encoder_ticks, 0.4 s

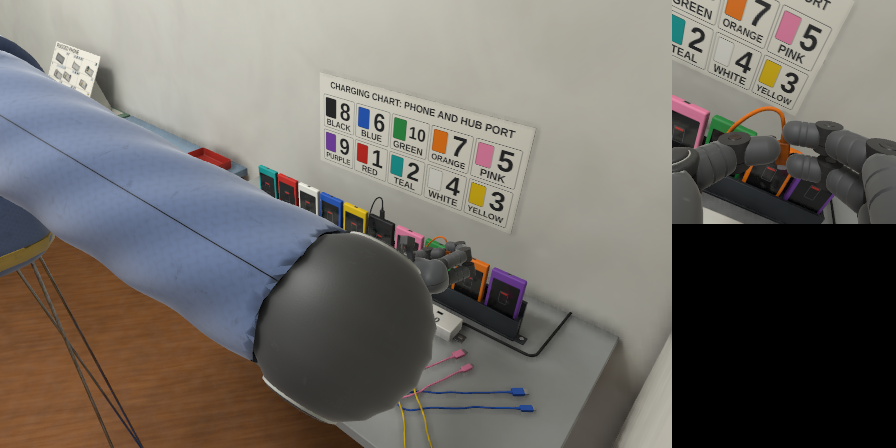R joints 65 78 -119 109 48 -16 140, 765 -521 1072, 98 16 -14, 20 -92 35, 3, tips 0 -15 158, 15 8 161, -15 13 160. Torso joints 912. Base. Camera 39 -950 1661, 58 61 -54, 73 -69 1
2789,2930,697,3288,2592,1869,3644,3,0,-15,158,15,8,161,-15,13,160,912,0,0,2048

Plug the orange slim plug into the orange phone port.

2799,2859,739,3201,2538,1812,3930,0,0,-4,152,15,-1,155,-15,3,155,912,0,0,2048
